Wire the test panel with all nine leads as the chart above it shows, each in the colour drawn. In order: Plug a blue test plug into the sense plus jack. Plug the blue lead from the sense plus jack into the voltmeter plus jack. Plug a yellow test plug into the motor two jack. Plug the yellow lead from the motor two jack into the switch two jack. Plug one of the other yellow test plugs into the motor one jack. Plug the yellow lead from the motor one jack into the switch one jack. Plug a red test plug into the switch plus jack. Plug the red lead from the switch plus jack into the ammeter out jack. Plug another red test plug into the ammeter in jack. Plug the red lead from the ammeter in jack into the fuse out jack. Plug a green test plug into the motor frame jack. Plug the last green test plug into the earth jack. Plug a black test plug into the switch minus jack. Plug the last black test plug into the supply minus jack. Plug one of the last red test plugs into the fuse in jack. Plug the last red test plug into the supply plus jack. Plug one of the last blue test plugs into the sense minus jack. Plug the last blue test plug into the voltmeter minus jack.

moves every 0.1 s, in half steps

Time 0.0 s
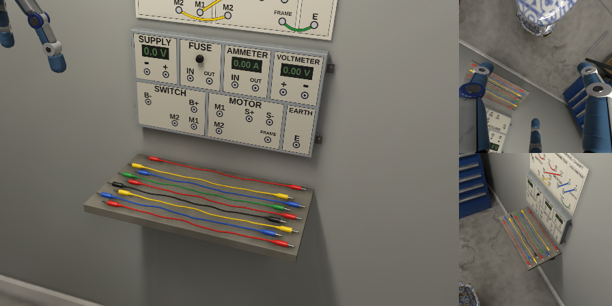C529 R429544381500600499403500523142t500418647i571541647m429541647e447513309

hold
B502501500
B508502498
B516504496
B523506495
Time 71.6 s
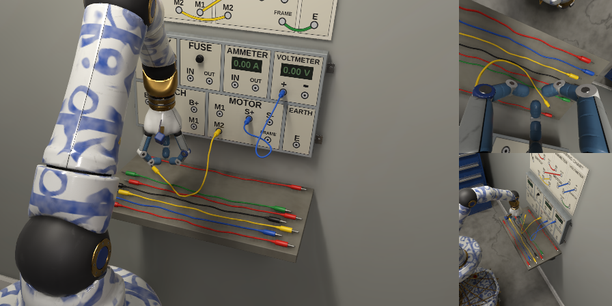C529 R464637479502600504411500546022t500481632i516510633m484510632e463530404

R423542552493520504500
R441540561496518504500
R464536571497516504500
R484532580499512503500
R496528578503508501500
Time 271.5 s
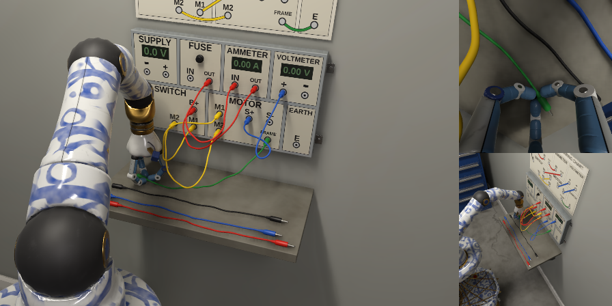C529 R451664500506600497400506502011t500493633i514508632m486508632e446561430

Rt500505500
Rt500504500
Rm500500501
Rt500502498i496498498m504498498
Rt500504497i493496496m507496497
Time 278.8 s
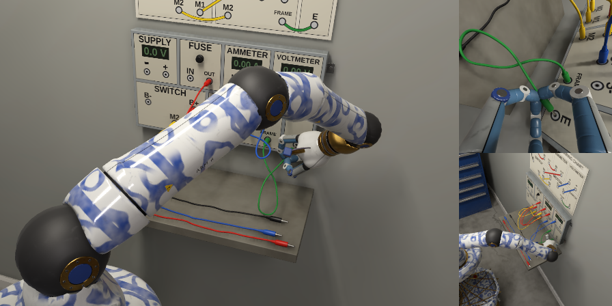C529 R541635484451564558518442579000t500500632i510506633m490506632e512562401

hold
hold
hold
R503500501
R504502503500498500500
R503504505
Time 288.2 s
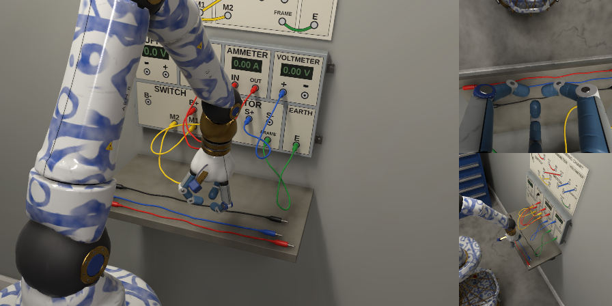C529 R492641444493599512435486575022t500481633i517509632m483509632e469521385

R406520531490462489500e461506533
R402518537494462492500e460508536
R398514542495462494500
R398514542496462496500
R399514544496460496500
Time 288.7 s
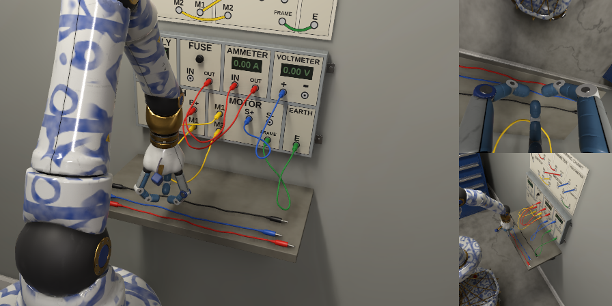C529 R469645453497600504415495552022t500481633i517509632m483509632e460523394

R400514545496460496500
R403512548496462497500
R413514554498466496500
R426514561499468498500
R439514570499472498500
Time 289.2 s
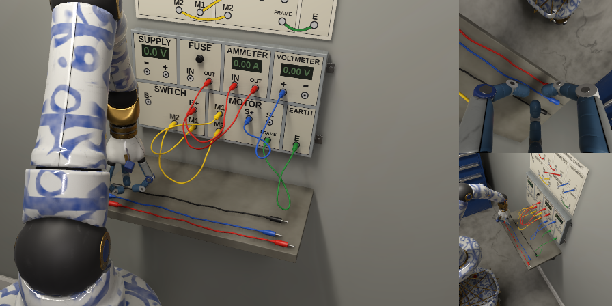C529 R446649466500600500402500521022t500481633i517509632m483509632e451530406

R450514579500474500500
R458514581501478502500
R464514580503480501500
R470512571503482501500
R477508558503486501500
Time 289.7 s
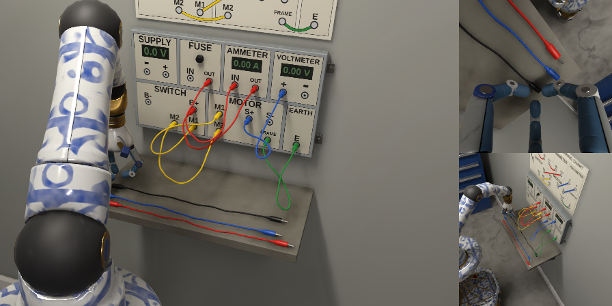C529 R434653488500600499400500500022t500481633i517509632m483509632e448544420

R486506540503490501500
R491504527
R495502513502498499500
hold
hold
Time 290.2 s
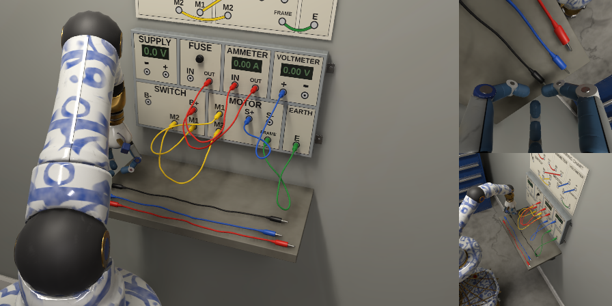C529 R433654493500600500400500496022t500481633i517509632m483509632e447549423

hold
R505504497500498500500
R512510492500496500500
R519518488501494502500
R522526487501492502500
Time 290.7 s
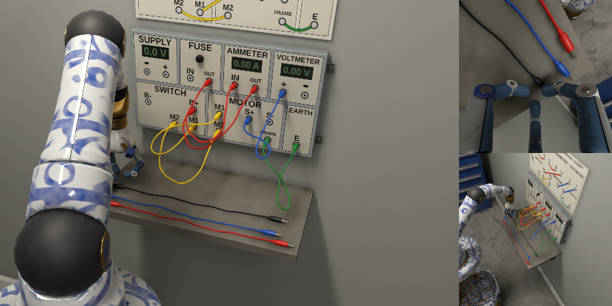C529 R435657491500600501400500493022t500481633i517509632m483509632e448549423

R521530488500492500500
R515532490500494500500
R510528493500496500500
R505522497
R500512500
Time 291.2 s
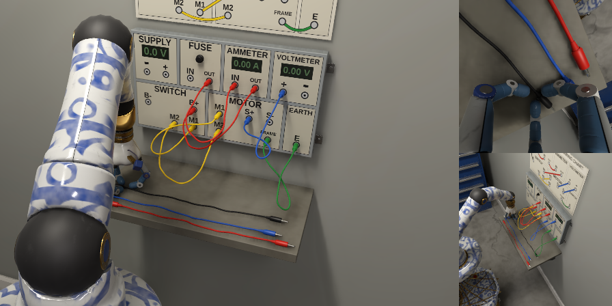C529 R438664489499600500401499489022t500481633i517509632m483509632e450551425

R500506500
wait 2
R500502500t500499501
hold
Rt500502501i498499501m502499501
Rt500504501i496498501m504498501
Rm504498500
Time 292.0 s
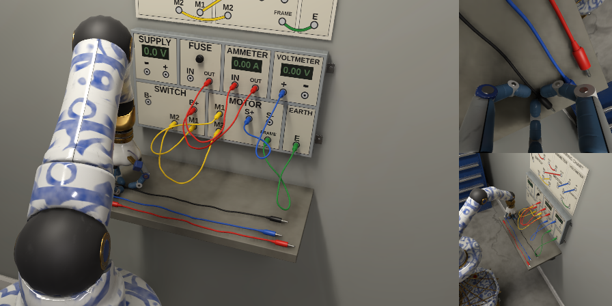C529 R438664489500600500401500489016t500484633i514508633m486508633e450551425

Rt500504500i496498500m505498500
Rt500504500i499500500m505498500
Rt500504500m500500499
Rt500504500m499501500
Rt500505500
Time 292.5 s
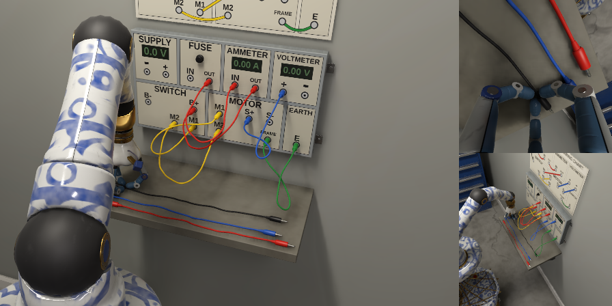C529 R438664489500600500401500489011t500490632i513508632m487507633e450551425

hold
Rt500505500
Rt500504500
Rt500505500
Rt500505500
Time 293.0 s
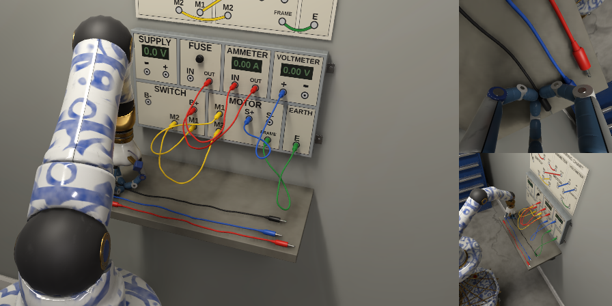C529 R438664489500600500401500489006t500497632i513508632m487507633e450551425

Rt500501499i498499499m502499499
Rt500502498i494496497m506497497
Rt500504496i491494495m509495495
Rm508495495
Rt500505497
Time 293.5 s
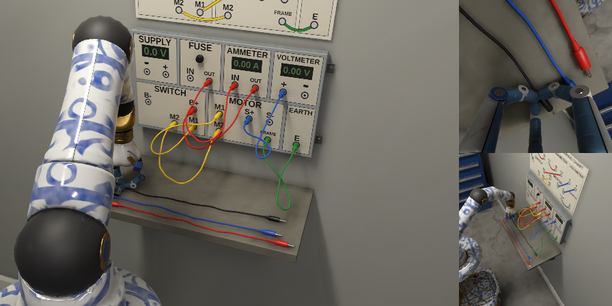C529 R438664489500600500401500489000t500498631i509506631m490506631e450551425

Rt500504498i495497497m506497497
Rt500502499i498498498m503498498
Ri498498499m503498499
Ri497498498m504498498
Rt500503498i496497497m505497497
Rt500503499i497498498m504498498
Rt500502500i498498499m503499499
hold
Rt500502499i497498498m504498498
Rt500504498i495497497m506497497
R501498497t500504497i494496496m506496496
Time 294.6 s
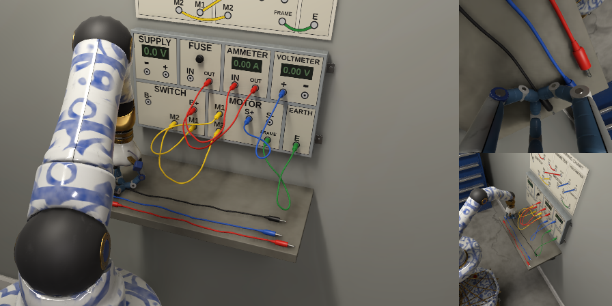C529 R438664489500600500401500489000t500499632i510506632m490506632e450551425

R504490498t500505496m507496495
R504480498500504500500t500504497m506496496
R505470497502508499500t500502499i497498498m504498498
R505464497504516500500
R504458498507522501500
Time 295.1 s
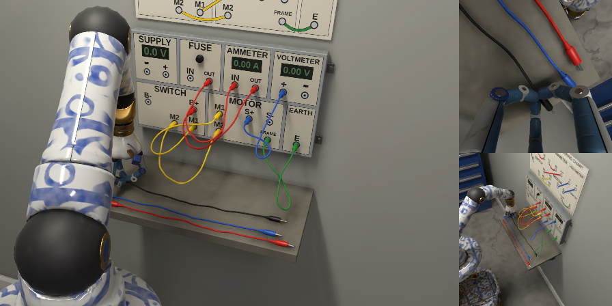C529 R439657489500600503400500497000t500499632i510506632m490506632e451547422

R501456497507530501500
R497456499509534500500e477468471
R497456499509538500500t500503498
R496458500509538500500i496497497m505497497
R497460504510538502500t500504497i495496496m506497496
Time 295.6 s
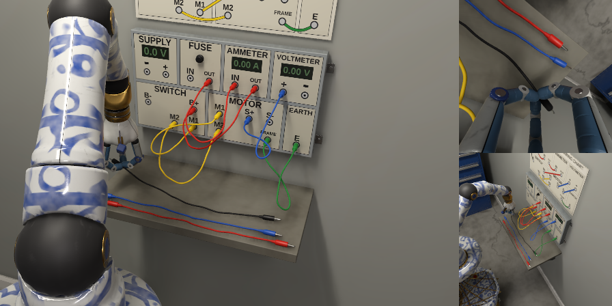C529 R439646489502599511404498529000t500499632i510506632m490506632e446539415

R500464504512538501500i494496496m507496496
R501466506511540504500t500505496i493496495m507496495
R502468508511538504500t500506496i493495494m508495494
R505472511512538505500i493495495
R504472513513538507500
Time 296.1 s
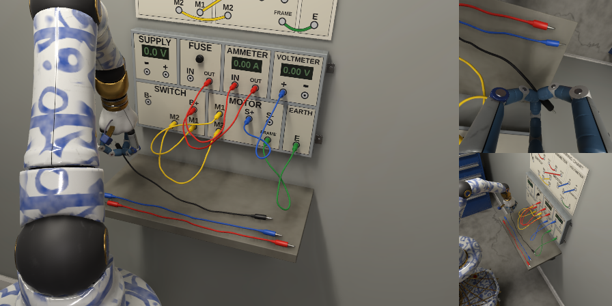C529 R439638491504598521420490559000t500499632i509506632m491506632e443534409

R506474513513538507500t500505497i494496496m507496496
R505474515513536507500t500505496i493495495m508495495
R504474513513536507500t500505497i494496496m507496495
R504474513513538507500t500503498i496497497m505497497
R506474513513538507500t500502499i497498499m504498498
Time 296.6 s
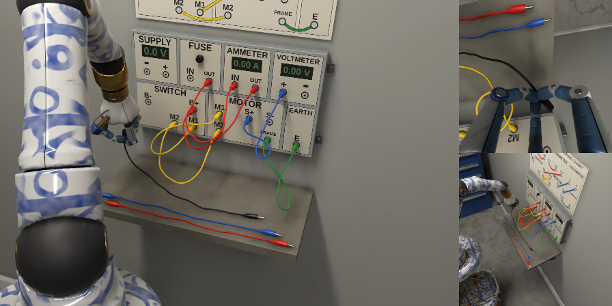C529 R441631495506595530445478581000t500499632i509506632m491506633e440531405

R504474513513536507500t500503498i497497498
R507476519513534507500t500503498i497498498
R509480522512532505500m505497497
R511484530509528504500m504497497
R512488538509524504500
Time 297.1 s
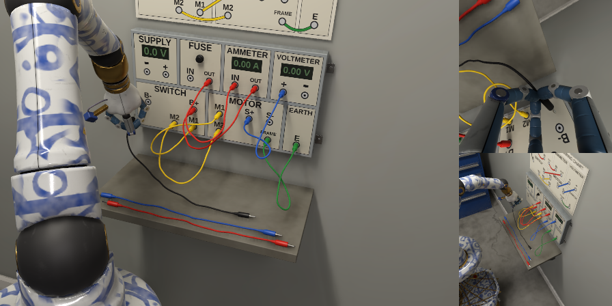C529 R443626501510593536470468590000t500499632i509506632m490506633e437531404

R513494540506518504500
R512498538505512502500
R510498529504506503500
R506498517
R504498507
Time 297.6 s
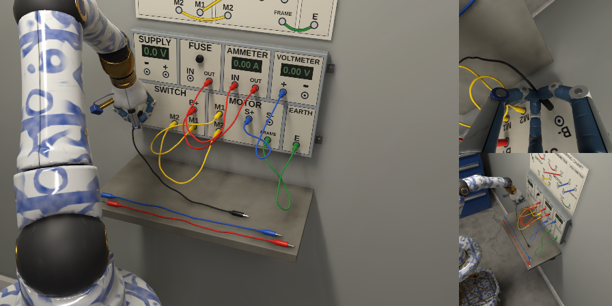C529 R446625509512592539480464591000t500499632i509506632m490506633e437535409

R499500503502500499500
hold
R500500500
hold
hold
R501494502500502500500
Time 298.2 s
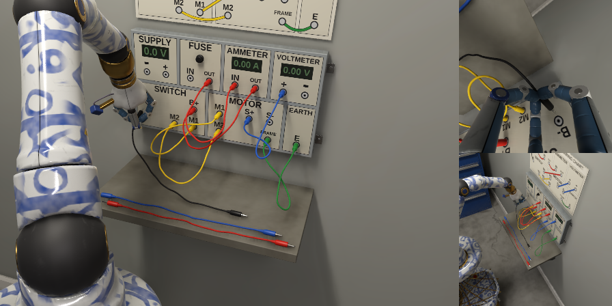C529 R446625510512591539479464591000t500499632i509506632m490506633e436536410

R502490504
R504486509501502502500
R506486513501502502500
R505490511
R504496507500502500500
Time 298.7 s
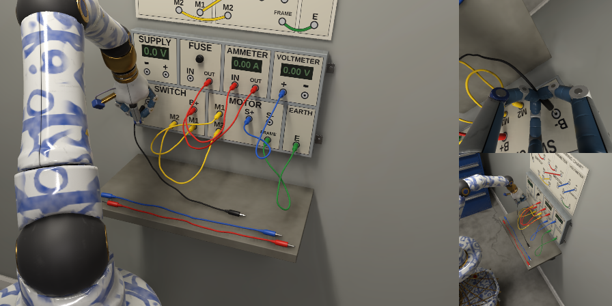C529 R447622512512591539481463591000t500499632i509506632m490506633e437536410

hold
hold
hold
R500498500
hold
R502500504
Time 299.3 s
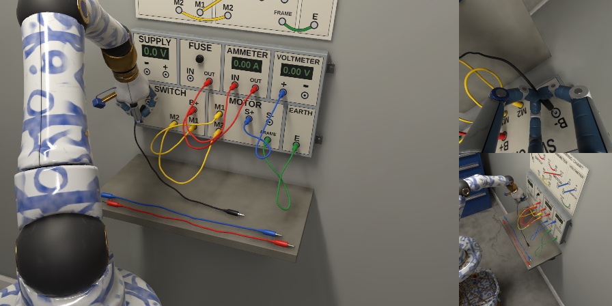C529 R447622512512591539482463591000t500499632i509506632m490506633e437536411

R503500505
R504500507
R503500505
R503502505
R504502507
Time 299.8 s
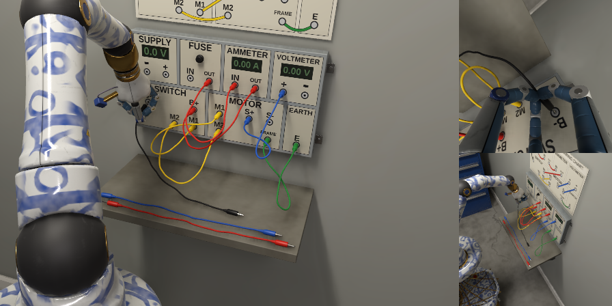C529 R447622514512591539482463591000t500499632i509506632m490506633e437538412

R504500507
R505500506
R504500504
R504500507
R500498500
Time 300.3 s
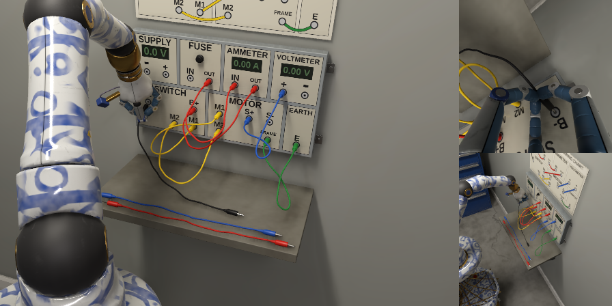C529 R448623515512591539482463591000t500498633i510505632m490505633e438539413

Rm504498497
hold
hold
hold
hold
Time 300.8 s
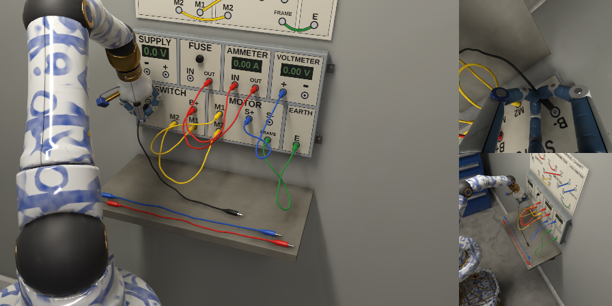C529 R448623515512591539482463591000t500499633i510505632m490506633e438538413

R499496498504500498500
R497492499507500496500
R497488499512500496500
R499488498515500495500
R502486499517500494500
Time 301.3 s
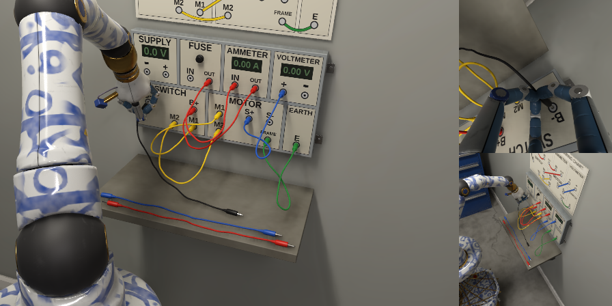C529 R448621515514588545481458589000t500499633i510505632m490506633e436536410

R500486500517500494500i495498497m505497496
R501490502512500496500t500504497m506497496
R501492502508500498500t500505496i493498496m507496495
hold
Rt500506496i492497495m508496494
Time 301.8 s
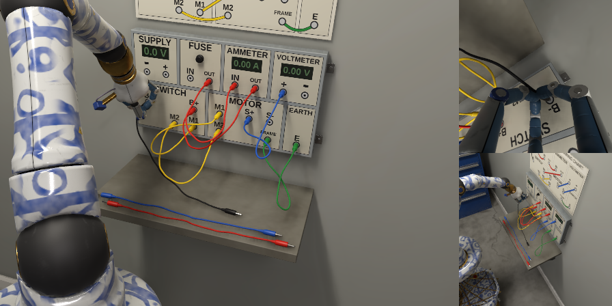C529 R448618515517582554479449583000t500499632i510504632m490505633e434533406

Rm509495494
hold
hold
hold
Rt500507495
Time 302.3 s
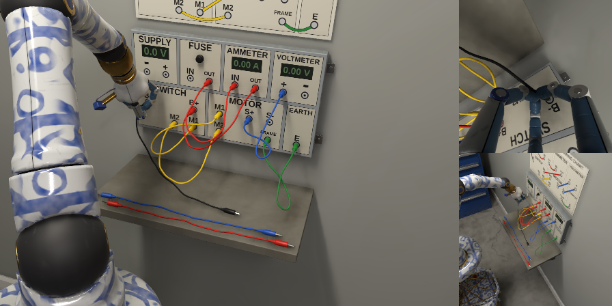C529 R448618515517582554479449583000t500499633i510504632m490505633e434533406

R503500510i492497495
R504500516
R505498520
R506498517
Rt500507495
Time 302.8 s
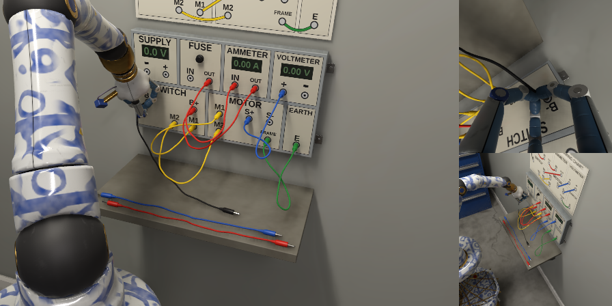C529 R448618517517582554479449584000t500498633i510503632m490505633e434535408

R504500513
hold
R504500512
R504500512
R503502510
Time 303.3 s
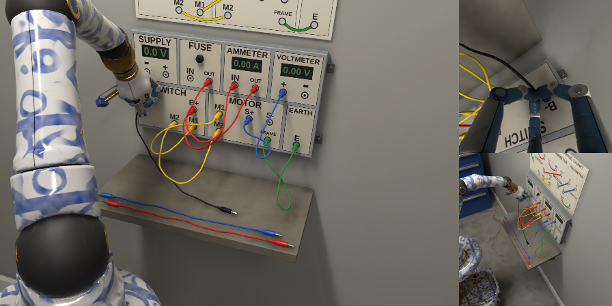C529 R449617518517582554479449584000t500497633i510503631m491504633e435535409

hold
hold
hold
hold
R504500509
R505498511
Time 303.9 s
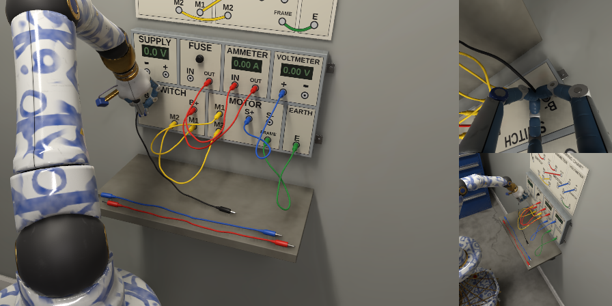C529 R449617518517582554479449584000t500497633i511503631m491504632e435535409

R506498513
hold
hold
R506500513
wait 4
R504502513
hold
hold
R505502515
hold
hold
hold
R506500513
hold
R507498514
hold
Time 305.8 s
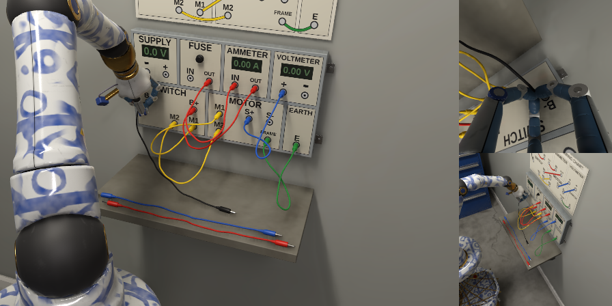C529 R449617519517582554479450584001t500496634i511502631m491503632e435535409

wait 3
R506500513t500509494i492499496m507498495
R504500509t500501496i497501498m502501497
R503496505t500490499i503505500m496505499
R501494497t500486500i506507501m493506500
R496492484t500486501i505509503
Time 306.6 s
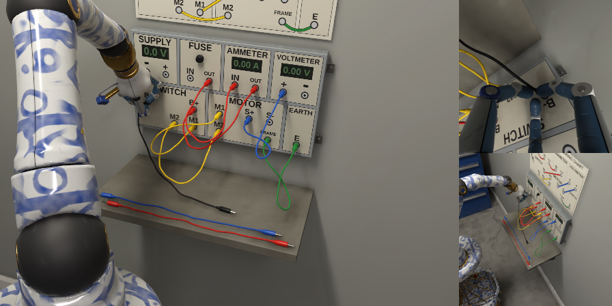C529 R449616519517582554479449583015t500485633i515505631m487507631e435535408

R492490470498500501500t500492500i505507503
R486490458496500502500t500498499i502504501
R485494447495500503500i500501500
R482498437493502504500
R482502428493502504500
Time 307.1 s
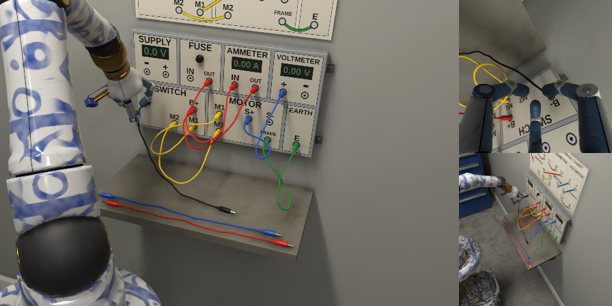C529 R445614507516584552480451585023t500480633i518510633m484509632e434528400

R482506424494502505500i499500500
R487510424492502506500
R495518422487502506500
R504528418484504508500
R515540412483506511500
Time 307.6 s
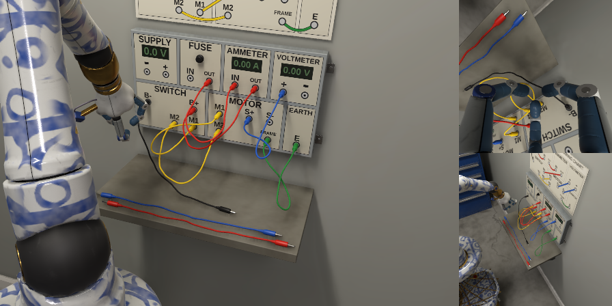C529 R443618487512588545485457589022t500481633i517510633m484509632e437521388

R525550412482508513500
R535556413480508514500
R543556416480508514500
R556552423480510514500
R567550433482512513500
